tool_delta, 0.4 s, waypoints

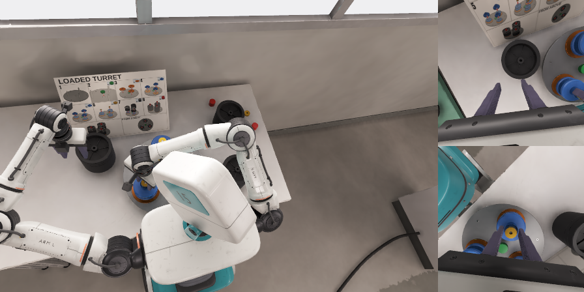R -71 1046 315, 0 100 0, -82 0 58, 42. L -323 992 389, -1 100 0, 100 1 8, 57. Base. Camera 1196, 19 89 42, 98 -20 0

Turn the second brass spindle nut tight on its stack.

R499500500500500401500 L500500500 B500500500
